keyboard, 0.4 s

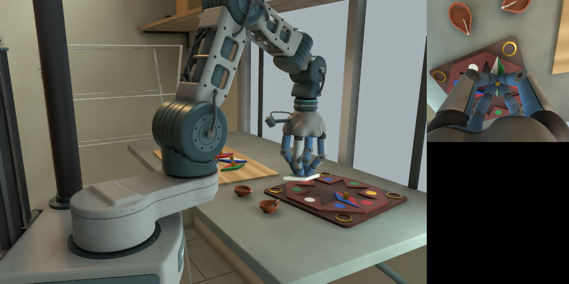R 234 293 891, -1 100 0, 52 1 86, 10, tips 0 -15 157, 14 0 157, 0 14 157, -15 0 157. Base. Camera 368, 0 23 97, 100 2 0

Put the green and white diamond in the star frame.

> d23 f18 s22 e1 x10
